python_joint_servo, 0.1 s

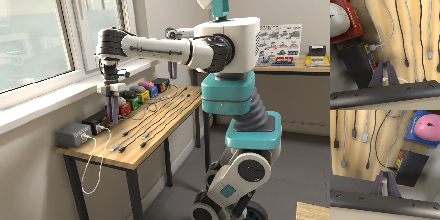R joints 87 70 -83 106 -98 95 -55, 446 -394 84, 7 -12 -99, 100 2 7, 15. L joints 105 33 -116 93 97 -77 135, 499 203 41, 3 12 -99, -98 20 -1, 15. Torso joints 299. Base. Camera -148 1071 471, 39 -85 -36, -92 -38 -9
right.servo_j([1.517, 1.217, -1.453, 1.857, -1.709, 1.656, -0.955])
right.gripper.move(0.015)
left.servo_j([1.840, 0.576, -2.032, 1.626, 1.693, -1.339, 2.362])
left.gripper.move(0.015)
torso.move(0.299)
base.move(0.000, 0.000, 0.000)

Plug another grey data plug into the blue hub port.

right.servo_j([1.512, 1.192, -1.447, 1.891, -1.703, 1.646, -1.061])
right.gripper.move(0.000)
left.servo_j([1.857, 0.603, -2.014, 1.668, 1.679, -1.349, 2.217])
left.gripper.move(0.000)
